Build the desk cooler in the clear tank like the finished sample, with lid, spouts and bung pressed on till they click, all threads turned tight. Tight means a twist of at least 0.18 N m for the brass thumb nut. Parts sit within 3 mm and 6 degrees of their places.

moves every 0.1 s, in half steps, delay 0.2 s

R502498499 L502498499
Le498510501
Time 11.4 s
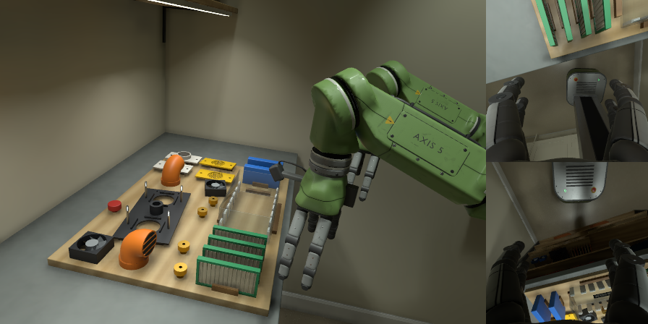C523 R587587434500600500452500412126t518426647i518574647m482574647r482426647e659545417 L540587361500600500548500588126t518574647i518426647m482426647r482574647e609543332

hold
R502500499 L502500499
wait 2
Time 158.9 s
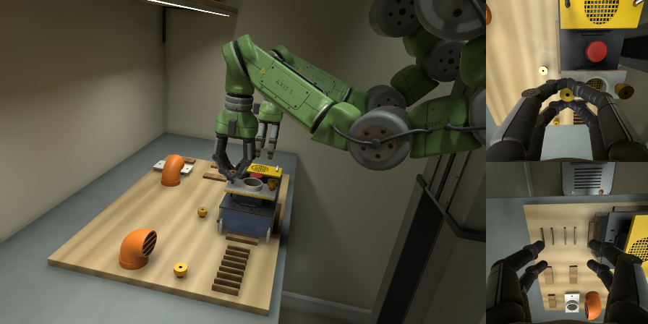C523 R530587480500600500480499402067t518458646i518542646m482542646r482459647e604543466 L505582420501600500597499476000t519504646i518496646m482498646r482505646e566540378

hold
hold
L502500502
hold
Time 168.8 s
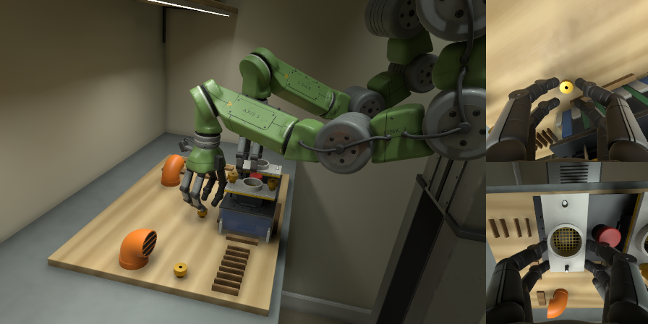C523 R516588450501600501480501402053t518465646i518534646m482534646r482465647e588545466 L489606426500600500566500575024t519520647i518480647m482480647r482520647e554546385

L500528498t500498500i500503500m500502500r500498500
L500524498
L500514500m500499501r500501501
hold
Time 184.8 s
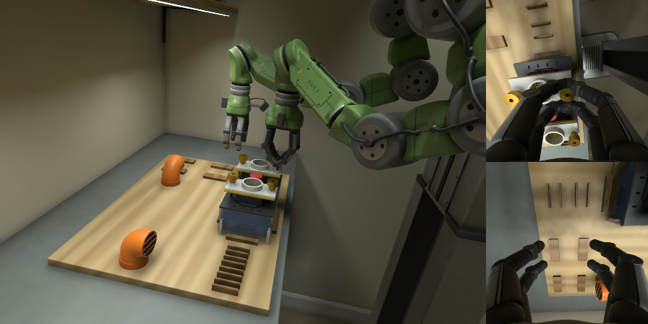C523 R507587492501600499480500402069t518458647i518543646m482542646r482458647e579542473 L535582446501600500593499464000t519504646i518497646m482497646r482503646e571542382

L502508500
L502502500
hold
hold
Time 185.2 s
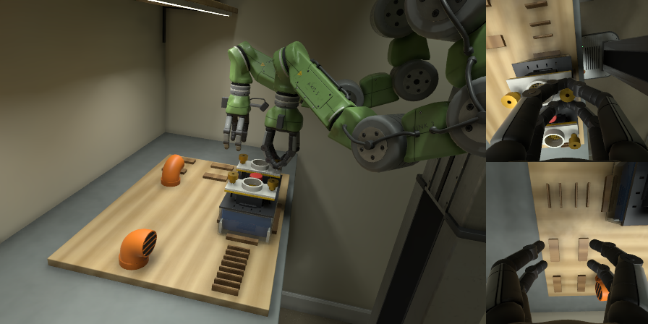C523 R507587492501600499480500402069t518458647i518543646m482542646r482458647e579542473 L535583446501600500593499465000t519504646i518497646m482497646r482503646e571543382

Lt499487493i500519489m500519489r500481489
Lt499498497i500505495m500505495r500494495
Lt500511500i500489500m500490500r500510500
Lt500515501i500483502m500484502r500516501
Lt500516502i500481503m500482503r500518503
Lt500507501i500490502m500490502r500511502
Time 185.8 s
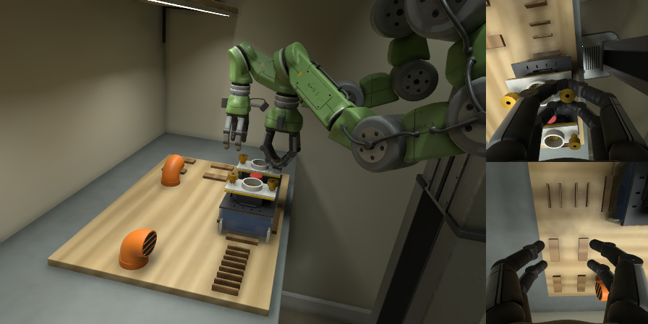C523 R507587492501600499480500402069t518458647i518543646m482542646r482458647e579542473 L535583446501600500593499465000t519510645i518493644m482493644r482507645e571543382

Li500497500r500503500
Lt500499500
hold
hold
Lm500497500
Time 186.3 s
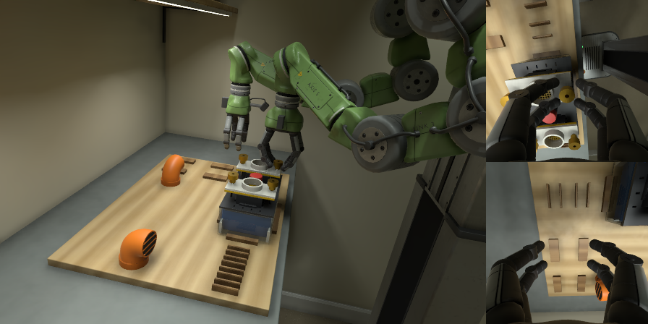C523 R507587492501600499480500402069t518458647i518543646m482542646r482458647e579542473 L535583446501600500593499464024t519520647i518481646m482482646r482519646e571543382

hold
Lm500496500
hold
Lm500497501
R502494500e502490500 L502496498e500490498
R502482500e502476500 L502482498e500476498
R502466498e500464500 L502466500m500499501e500464500
R502460498e500462500 L502460500m500501500e500462500
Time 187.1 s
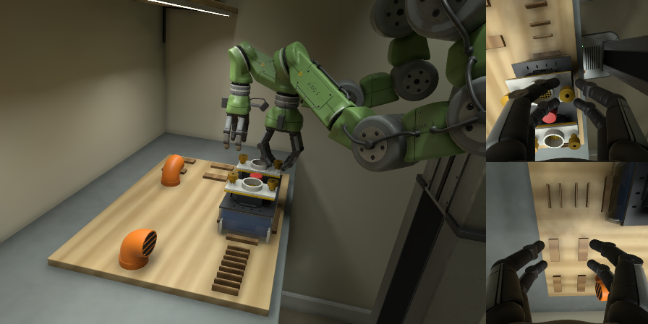C523 R507587492501600499480500402069t518458647i518543646m482542646r482458647e579541473 L535583446501600500593499464023t519520647i518481646m482480646r482519646e571543382

R502464498e500466500 L502466498m500502500e500466500
R502480500 L502482498
hold
hold
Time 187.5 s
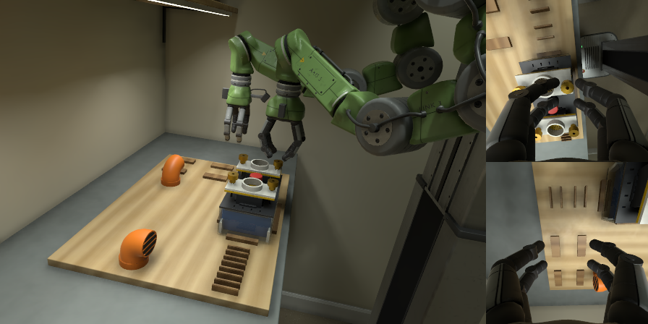C523 R507580492501600499480500402069t518458647i518543646m482542646r482458647e579534473 L535576446501600500593499464023t519520647i518481646m482479647r482519646e571535381

R502498498
hold
Rt500502500i500498500m500498500r500502500 L504498497500498500500t500502500i500498500m500498500r500502500
R508492488500478502500t500507500i500492500m500493500r500507500 L494496491500486500500t500505500i500495500m500495500r500505500
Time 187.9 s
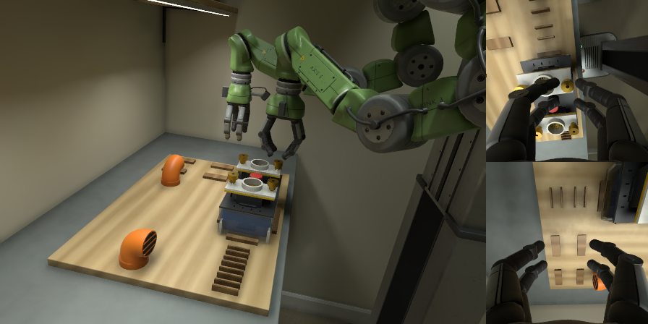C523 R507579492501600499480500402069t518458647i518543646m482542646r482458647e579533473 L535575446501600500593499464023t519520647i518481646m482480647r482519646e571535382

R514486477498450502500t500512500i500488500m500488500r500512500 L483494483500470502500
R519484468498428502500t500512500i500488500m500488500r500512500 L471492475500456502500
R520488462499418504500t500510500i500488500m500489500r500511500e525494489 L464492470501446504500
R521490460499414504500t500510497i500486497m500486497r500515496e526504489 L460492469501442504500
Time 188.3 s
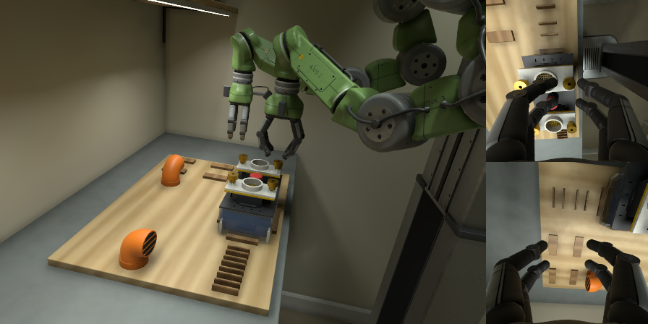C523 R508578490500600499497499400055t518465647i518536646m482536646r482464647e581532472 L533575444501600500597499474031t519524647i518477646m482477647r482523646e571534381

R522492462499414504500t500501500i500500501m500499500r500501500e525508491 L460492469501440504500
R520492462499414504500t500501500i500499500m500499500r500501500e525508491 L460494469503440504500
R520494464501412506500t500517494i500476491m500476491r500524491e525504493 L462496468503442504500
R522494462501412506500t500500501i500500501m500501501r500500501e527502493 L462496468503442504500e495506497
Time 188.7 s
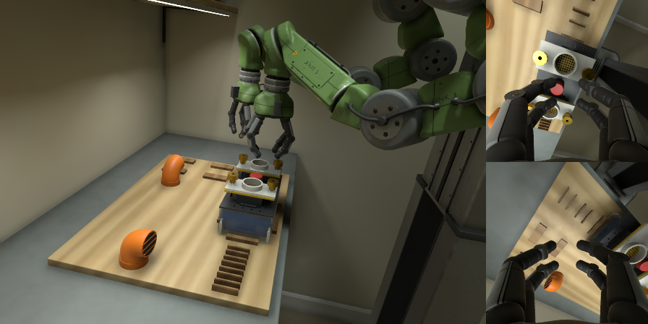C523 R512576482498600498555499416030t518477645i518523645m482522645r482478645e586532470 L524573438499600501599501515033t519524647i518476646m482475647r482524646e571532379

R522494462501414506500t500495502i500506502m500506502e526500495 L462498468503442504500e494510499
R522496462501414506500m500513504e526504495 L462500468503442504500e494508499
R522496462501414506500r500494501e524504498 L460502469503442504500e498500498
R522498464503414506500 L462508470503442504500e495502497
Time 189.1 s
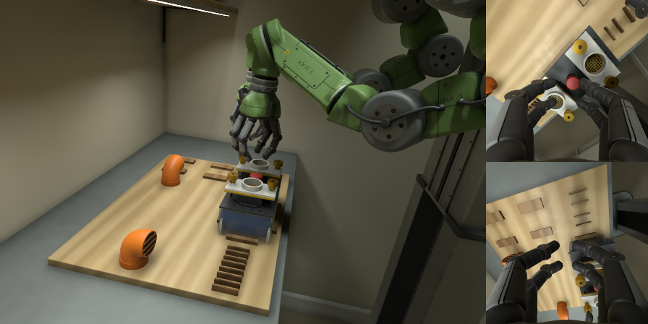C523 R516575473495600497596504472028t518477646i518521646m482521646r482479646e594533468 L515573431496600502580502560033t519525647i518476646m482475647r482524646e570532378

R522498464503414506500 L462512470505442503500
R522498462503412508500 L464518472505446503500
R522498462503414508500 L469524473505452503500
R522500462503414508500 L478530482502466502500
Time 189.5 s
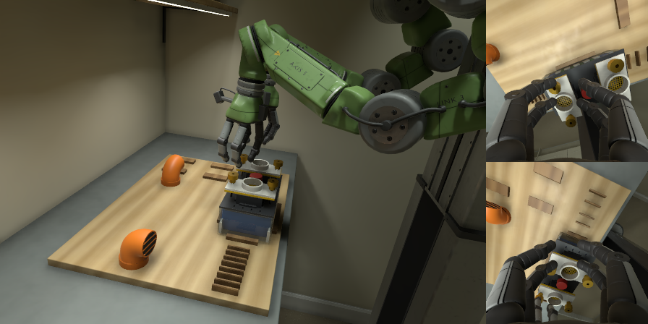C523 R520574466494600496596507527032t518476647i518524646m482524646r482476647e598533468 L507574425494600502552501585033t519525647i518476646m482475647r482524646e569533377

R522500464503414508500 L490530490500482502500
R522500464506414509500 L497520494500492502500
R522502464506414509500
R522504462506414509500 L502500500
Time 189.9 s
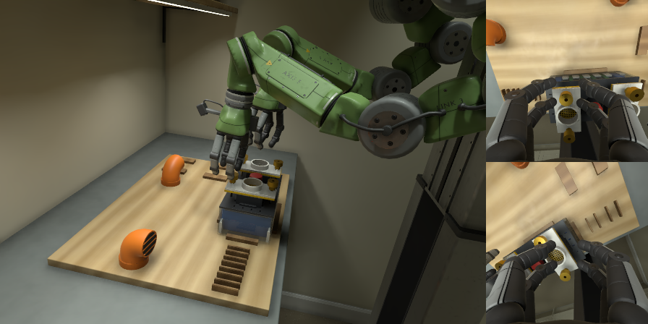C523 R524574458492599494561510579033t518476647i518524646m482524646r482476647e604531468 L502580421492600502529500596033t519525647i518476646m482475647r482524646e568534377

R522506462506414509500
R522508462506416509500
R520512464508416509500
R519522468508424509500
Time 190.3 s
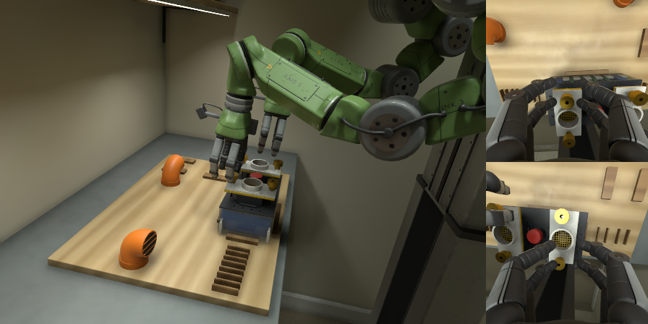C523 R528576450489599493494507600033t518476647i518524646m482524646r482476647e609529471 L502582421492600503528500596033t519525647i518476646m482475647r482524646e569535377

R515528473505438507500
R511522484503462504500
R505508493500484502500
hold
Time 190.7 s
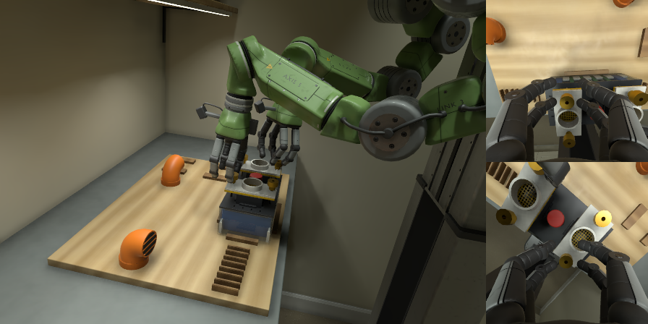C523 R531580444488599492449501586033t518476647i518524646m482524646r482476647e611530472 L502582421492600503528500596033t519525647i518476646m482475647r482524646e569535377

hold
R498500500498502500500t500502500i500499500m500499500r500502500e498512498 Le500498500
R494500501t500505500i500496500m500496500r500505500e495514497
R496500503500502500500t500505500r500505500
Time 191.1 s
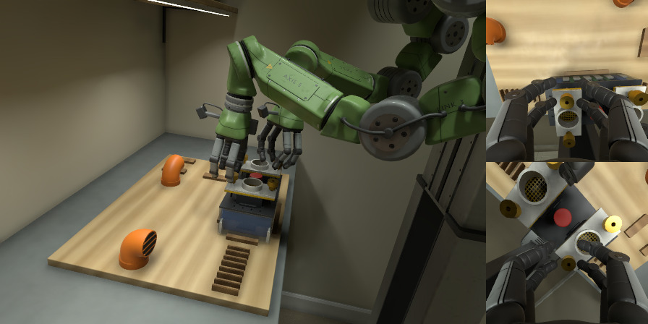C523 R532581443487599491443500582033t518476647i518524646m482524646r482476647e612531473 L502582421492600503528500596033t519525647i518476646m482475647r482524646e569535377

Rt500505500i500496500m500496500r500505500
R502500500500502500500t500504500i500496500m500496500r500505500
R502500500500504500500i500496500m500496500r500501500
R500498500500512500500i500498500m500498500r500504499
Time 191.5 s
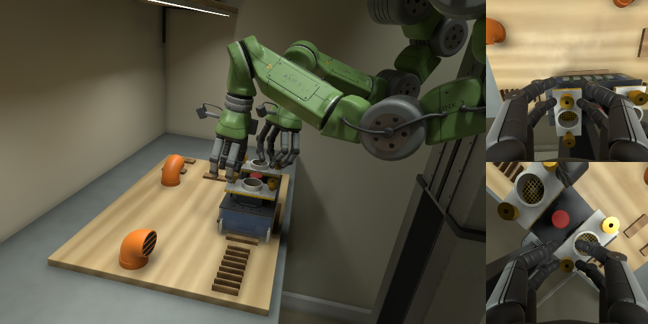C523 R531581443487599491444500583023t518481647i518521646m482520646r482480647e611532472 L502582421492600503528500596033t519525647i518476646m482475647r482524646e569535377

R498500502500526500500t500504498i500494498m500493498r500509497
R497500507500560500500t500508496i500489495m500487495r500515494
R498500513500594500500t500509496i500487495m500485494r500517493
R501500514500610500500m500485494
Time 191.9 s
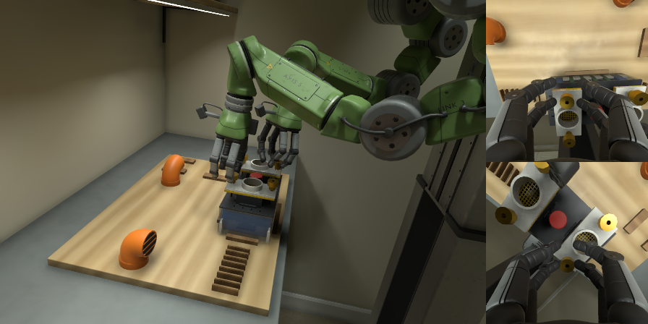C523 R531581443486599492452501588016t518485646i518516646m482519647r482481647e611533472 L502581421492600503528500596033t519525647i518476646m482475647r482524646e569535377

R502498514500614500500i500496499
R506498513502616500500t500492504i500510505m500498501r500502501
R510498510502616498500r500502501
R512500508500614498500
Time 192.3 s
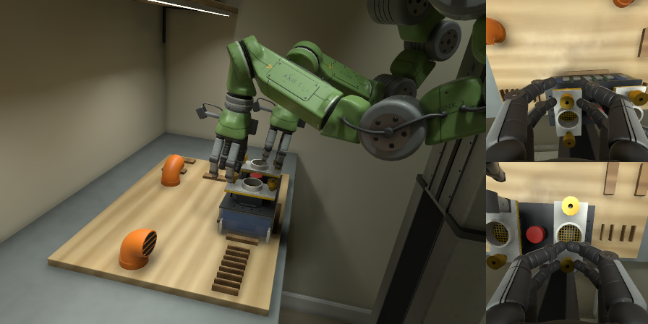C523 R530581447485599503524501597000t518492643i518506642m482518646r482482646e610536473 L502582421492600503528500596033t519525647i518476646m482475647r482524646e569535377

R513500506500614500500m500495499r500504499
R515500503500614498500m500494499r500504499
R514502501498614498500m500493498r500504499
R516502499494616499500m500492498
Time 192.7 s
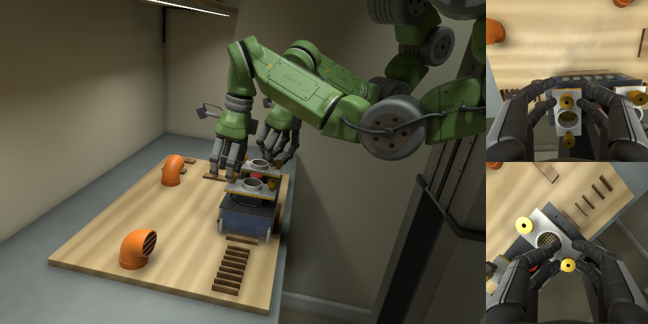C523 R532581449492599513588501547015t518485647i518515647m482520648r482482647e605538471 L502582421492600503528500596033t519525647i518476646m482475647r482524646e569535377

R516502497492616501500m500491498r500504499e495500495
R515500493492614501500m500491497e502494498
R514500489494614501500m500490497r500504498e504496499
R512500488496614501500r500505498e502500500
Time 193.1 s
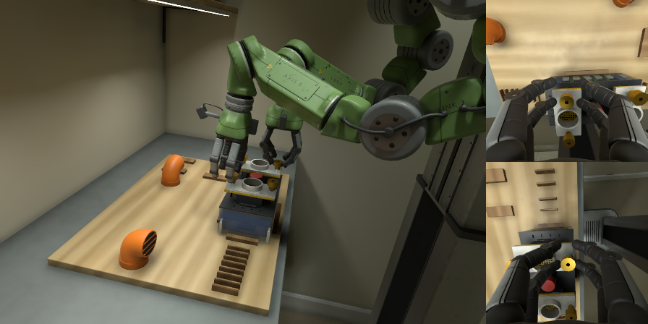C523 R536581450504599510590501457015t518484647i518516647m482520648r482483647e603539470 L502581421492600503528500596033t519525647i518476646m482475647r482524646e569534377

R508500486500614500500m500490497e502498500
R505500483500614500500m500490496r500506498e500498500
R501500484500616500500e500500500
R499500484500616500500m500490496r500507497e500504500
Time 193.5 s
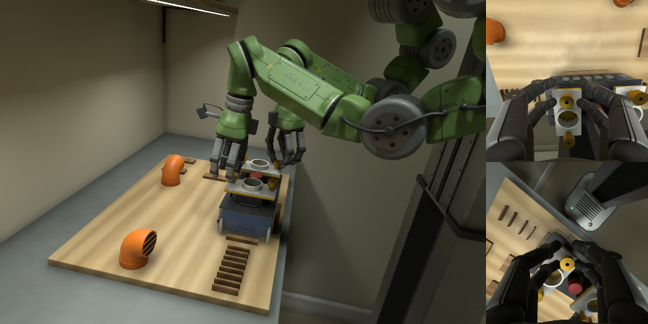C523 R539581447508600503539500408015t518484647i518516647m482518648r482482647e604539470 L502581421492600503528500596033t519525647i518476646m482475647r482524646e569534377

R495498485500614500500r500508497e500510498 Le500500500
R491498485498614500500m500490496r500509497
R490498488498614500500e500514500
R488498490498614498500r500511497e504504499
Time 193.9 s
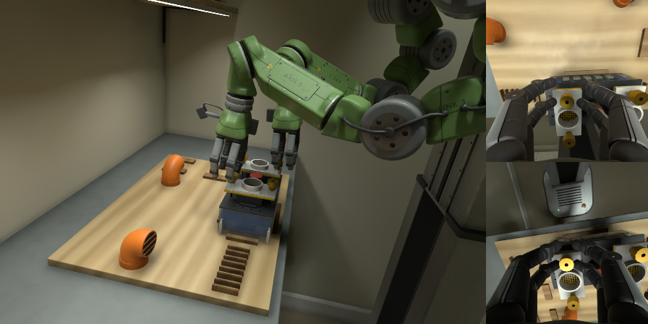C523 R538582444508600497458500409015t518484647i518516647m482517647r482481647e604539470 L502581421492600503528500596033t519525647i518476646m482475647r482524646e569535377

R486498492496614499500m500490497
R487498496494616499500r500512497e504520499 L502500500
R487498498494608499500r500513496
R492498499496568501500
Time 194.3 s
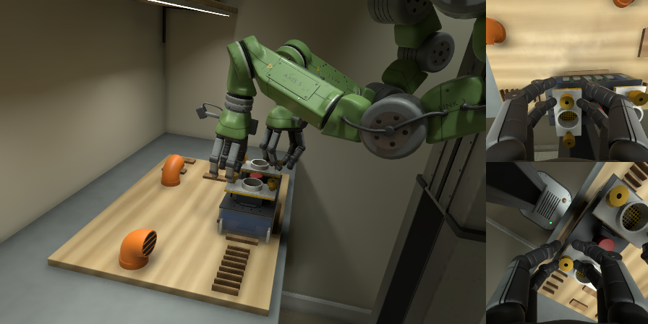C523 R536582442503599490405500470015t518484647i518516647m482516646r482480647e603543470 L502582421492600503528500596033t519525647i518476646m482475647r482524646e569534377

R498498498498526500500r500514496
hold
R500500498500500500500r500515495
Rt500497500i500503500m500492496r500512495 Lt500497500i500502500m500504500r500498500
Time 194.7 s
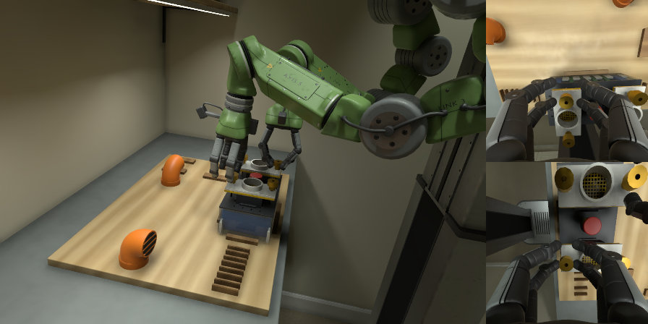C523 R534581442497599487402500521015t518484647i518516647m482516647r482481647e604546470 L502581421492600503528500596033t519525647i518476646m482475647r482524646e569534377

Rt500491500i500508500m500499497r500506496 L500500500500504500500t500495500i500505500m500506500r500496500
Ri500508500m500501497r500505496 L498500500t500495500m500506500r500496500
R500498498m500501498r500503497 L498500500500504500500t500495500i500505500m500506499r500496500
Rm500502499r500503498 Lt500496500i500505500m500501499r500496500
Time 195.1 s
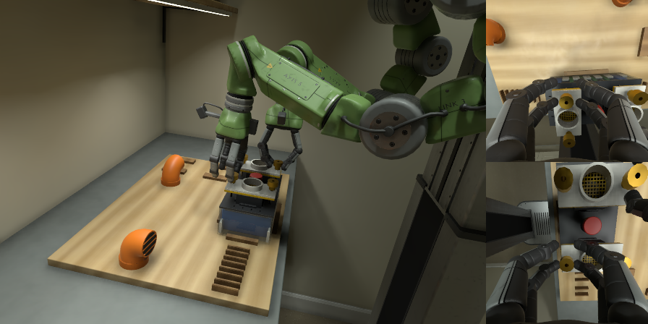C523 R534582442498599487402501521026t518479647i518520647m482518646r482481646e604546470 L502582421492600503529500596027t519521647i518479646m482479647r482522646e569534377

Rm500503500r500502498 L500498500t500499500i500501500m500502499r500498500
R502498500500492502500m500505502r500501499 L500498500500504500500t500498499i500504499m500507498r500495499
R508498499497456507500r500501499 L502498502500512500500t500494497i500509496m500513496r500490496
R516498497494416513500m500503502r500501500 L503500504500526500500t500490496i500514494m500518493r500484494
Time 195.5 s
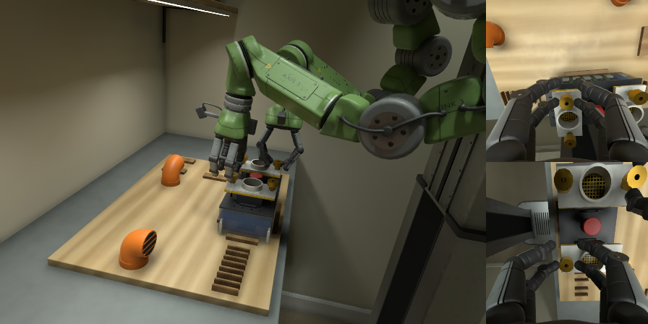C523 R534581441497599487402500521033t518476647i518524647m482520644r482480645e604546470 L501581421492600503531500595019t519517647i518483646m482481647r482520647e568534377

R519498503493396518500r500500501 L505500507500560500500e498514500
R518498507494392521500r500499501 L510498510500594500500e496520503
R516502509500392520500r500499500 L514498510500610502500t500508504i500490505m500501501r500497501e496518501
R514502510503392518500 L516498507502614502500e498516500
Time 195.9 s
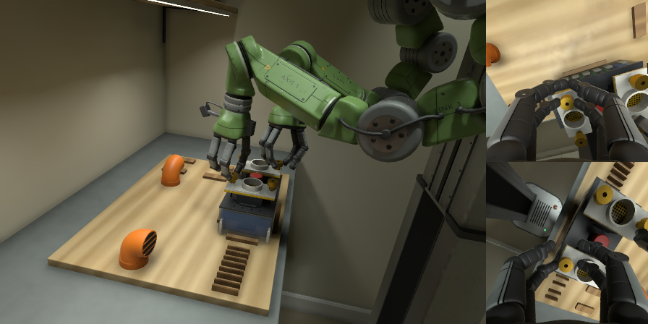C523 R536581441497598481408490463033t518476647i518524647m482524647r482478646e608545470 L502582423493600505559500581000t519508643i518495641m482483646r482519646e568536377

R510502510507394515500r500498501e504480501 L515498503504614501500r500496500e496512501
R508502511509394515500e500486502 L514500499506614501500r500495499e494512501
R504502511511394516500e498490502 L515500495506614499500e492510501
R502500514511392516500e500490502 L515500493506616499500m500503499r500494498e487506504
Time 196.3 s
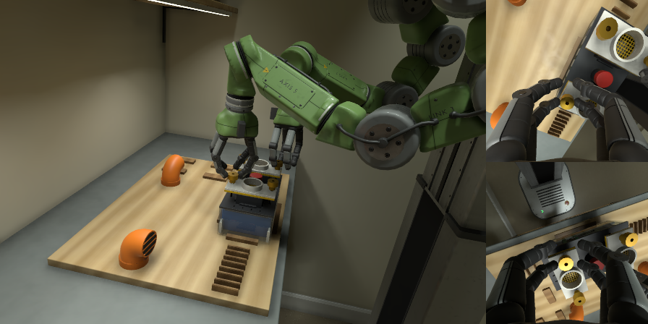C523 R538581444499598482462483409033t518476647i518524647m482524647r482476646e611540471 L505581424499599511599500512015t519516647i518485646m482482647r482519648e568539377

R499500514511392514500e498498500 L513500492506616497500m500504499r500493498e487494506
R496500513511394514500e498500500 L510500490504614497500
R492500510511394514500e498496502 L508500486500614498500r500492498
R491500508513392514500e498500502 L506500487500614500500m500505498r500491497
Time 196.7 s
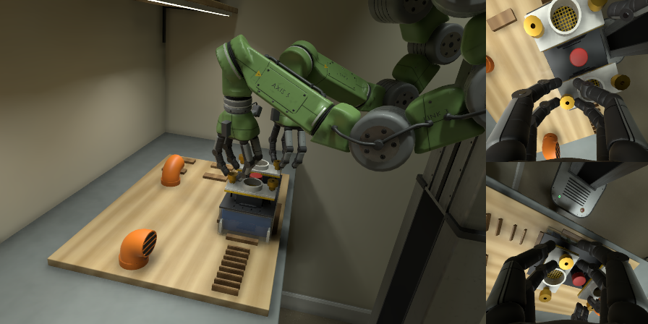C523 R539582447499599489539491408033t518476647i518524647m482524647r482476647e611539471 L508581423510599511575500434016t519516647i518485646m482482647r482519648e566540378

R489500508514392512500 L503500485500614500500
R489500504514394512500e499504504 L501500486500614500500r500491497
R486498502515394514500e501512506 L498498486498616500500r500490497
R488498500515394516500e507518507 L496498487498616500500m500506498
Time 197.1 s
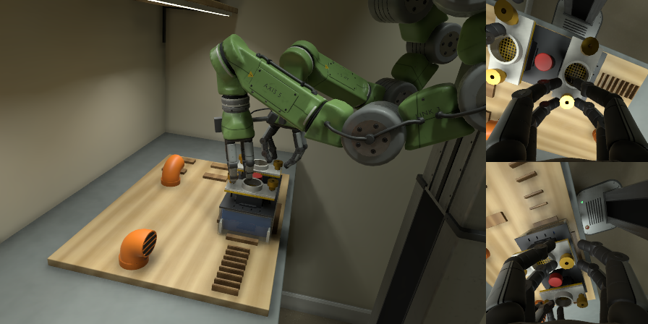C523 R536582449496600497593503463033t518476647i518524647m482524647r482476647e611538471 L510581420516599501502500400016t519516647i518485646m482482647r482518647e563539380

R487498498513394518500e511518506 L492498487500614500500r500490497e503476504
R489498496511394516500e513520506 L490500490500614500500m500507498e508476499
R490496492511394516500e513516504 L488500492500616502500m500508498r500490497e512488498
R492498491511394516500 L489498494502616502500m500509497e513506496
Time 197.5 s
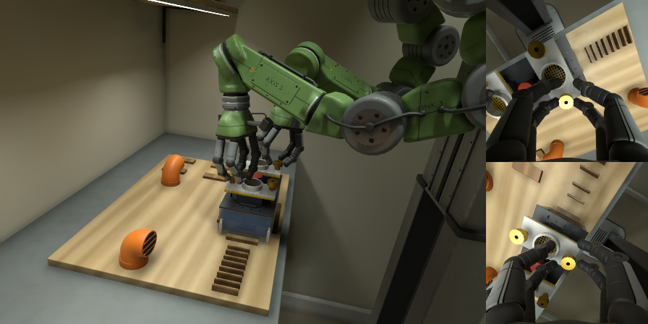C523 R533581449485599500591514538033t518476647i518524647m482524647r482476647e612541473 L508581417512599489428501431016t519516647i518485646m482481647r482517647e563535381

R494496489511392514500 L487498496504616501500m500510497r500491496
R496496487510392512500 L486500501506616501500e514520489
R497498484516394507500 L486500502506614499500m500511497r500490496
R499500484521394502500 L487500504506614499500
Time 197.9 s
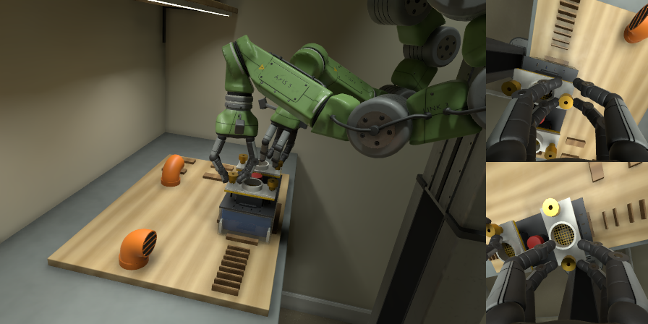C523 R531581447478597493536515592033t518476647i518524647m482524647r482476647e615543473 L505582416500599487400501508016t519516647i518485646m482481647r482516647e565535380

R501502484522392498500 L489500508506614497500m500512496
R501502486517398495500 L489500508504608497500m500513496
R502500489511436496500 L493500505502570500500m500513496
R501498496504476499500
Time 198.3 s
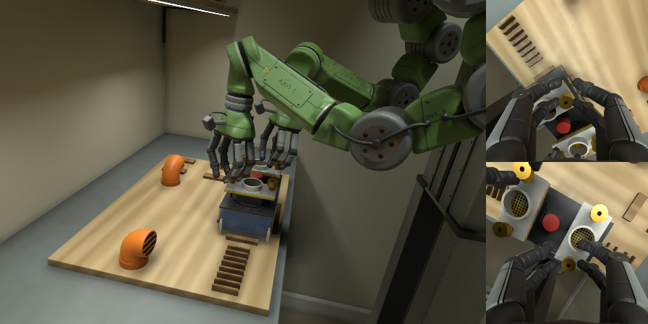C523 R531581444484598491460502592033t518476647i518524647m482524647r482476647e613539473 L502582418494600494438501578016t519516647i518485646m482481647r482517647e566540379

Lm500514495
R502500500 Lm500515495
Rt500503500i500497500m500497500r500503500 Lt500502499i500497500m500512495r500493496
R500500502t500505500i500495500m500495500r500505500 Lt500508500i500491500m500506496r500499497
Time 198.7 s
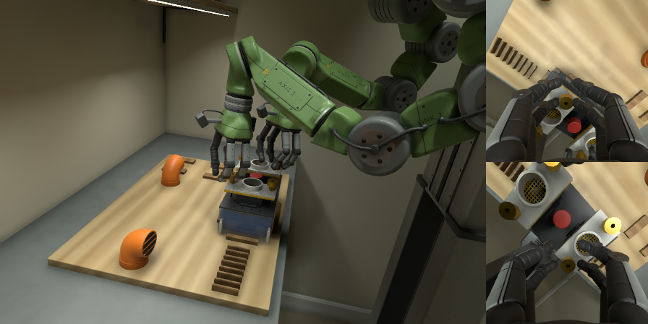C523 R531581443487599491443500582033t518476647i518524647m482524647r482476647e610537472 L501582418492600496456500590016t519516647i518485646m482481647r482517647e566543379

Rt500505500i500495500m500495500r500505500 Lt500508500m500504496r500501497
R500500502t500505500i500495500m500495500r500505500e498508498 Lm500503497r500501498
Rt500502499i500497499m500496499r500504499e496514499 L500496500500500500500m500502498r500502499e498500500
Rt500505498i500492497m500491497r500508497 Lm500502499r500503500e502494500
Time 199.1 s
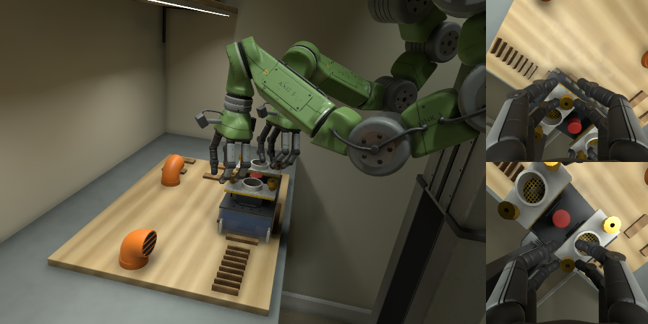C523 R531581443487599491444500583023t518481647i518520647m482520647r482480647e610537472 L501582418492600496455500590031t519524647i518477646m482481645r482518644e566543379

R500498500500504500500t500508497i500487495m500486495r500514495e496512499 L502498500500492500500m500501499r500505502e500490500
R500498502500512500500t500509497i500486495m500484494r500517494e496514499 L507498493506454497500m500500499e503486495
R500498502500526500500m500484494r500516494 L510498486513414492500m500499500r500503502e504482491
R499498506500560500500i500496499 L512498486512396490500m500498501
